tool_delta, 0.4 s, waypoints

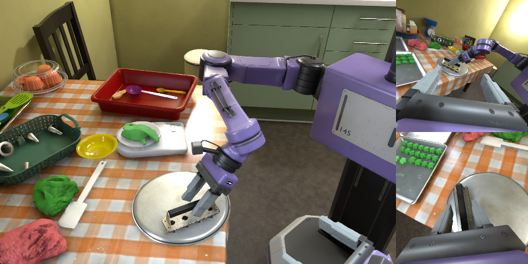R -8 641 594, -57 77 -28, -44 0 90, 44. L 198 522 392, -62 13 77, 75 -18 64, 94. Camera 712, 0 58 81, 100 -1 0

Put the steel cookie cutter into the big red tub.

R499500520500500500500 L500500500
